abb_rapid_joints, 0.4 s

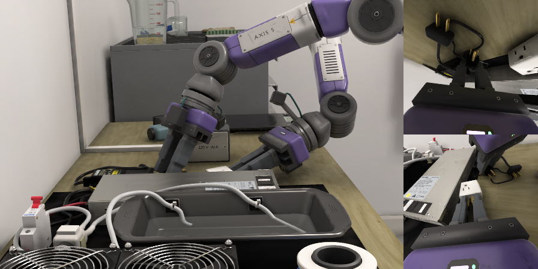R joints 3 75 28 105 11 -60 127, 581 93 775, 86 30 -41, 32 -95 0, 17. L joints -21 84 -26 35 -24 50 74, 715 79 781, 43 31 -85, -67 74 -8, 24. Torso joints 136. Camera 631 1047 1085, 2 -97 -24, -100 -1 -3
T_ROB_R: MoveAbsJ [3.0,74.5,28.1,104.5,11.0,-59.9,127.1], vmax, fine, tool0;
T_ROB_R: g_MoveTo 16.6;
T_ROB_L: MoveAbsJ [-20.9,83.9,-26.5,35.3,-24.1,49.7,73.9], vmax, fine, tool0;
T_ROB_L: g_MoveTo 23.9;
Set_torso [135.6];

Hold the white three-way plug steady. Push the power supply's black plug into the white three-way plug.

T_ROB_R: MoveAbsJ [1.8,75.4,28.5,104.0,13.9,-62.9,126.9], vmax, fine, tool0;
T_ROB_R: g_MoveTo 0.0;
T_ROB_L: MoveAbsJ [-20.7,80.2,-24.5,40.5,-24.3,47.0,68.0], vmax, fine, tool0;
T_ROB_L: g_MoveTo 0.1;
